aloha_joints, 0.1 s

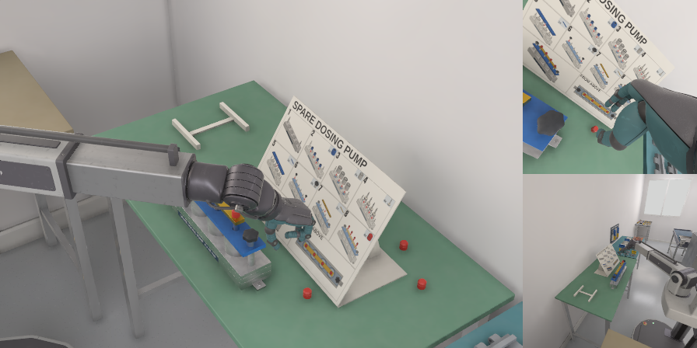R joints 42 91 209 28 -65 -50, 670 -444 157, 0 0 -100, 100 4 0, 44, tips 15 18 122, 24 77 123, 6 77 123, -9 31 78, -18 32 70. Torso joints 695. Base. Camera 87 -1389 1220, 38 68 -63, 87 -49 -1
[0.738, 1.589, 0.209, 0.483, -1.142, -0.876, 0.47, 0.015, 0.018, 0.122, 0.024, 0.077, 0.123, 0.006, 0.077, 0.123, -0.009, 0.031, 0.078, -0.018, 0.032, 0.070, 0.695, 0.000, 0.000, 0.000]

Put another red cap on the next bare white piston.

[0.751, 1.541, 0.244, 0.516, -1.112, -0.946, 0.47, 0.015, 0.019, 0.122, 0.024, 0.077, 0.123, 0.006, 0.076, 0.122, -0.009, 0.030, 0.077, -0.018, 0.033, 0.071, 0.694, 0.000, 0.000, 0.000]
